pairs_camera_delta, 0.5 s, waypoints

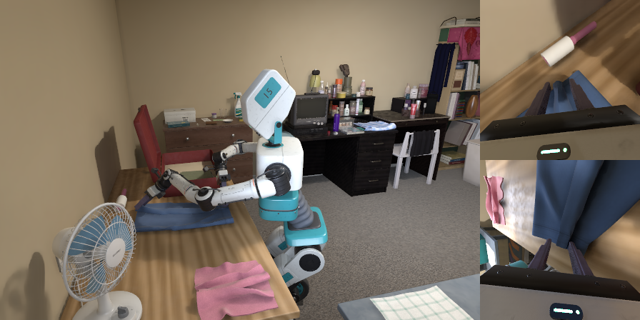R -74 229 1576, 16 94 -30, -17 32 93, 45. L -523 237 1589, -70 61 36, 30 -21 93, 50. Base. Camera 783, -2 -94 -34

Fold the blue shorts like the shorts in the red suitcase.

R: position x=-1 y=-4 z=+1 rotation rx=-0.1 ry=-0.1 rz=-0.1 grip=+5 | L: position x=-1 y=-5 z=+2 | base forward=+0 left=+0 turn_left=+0.0
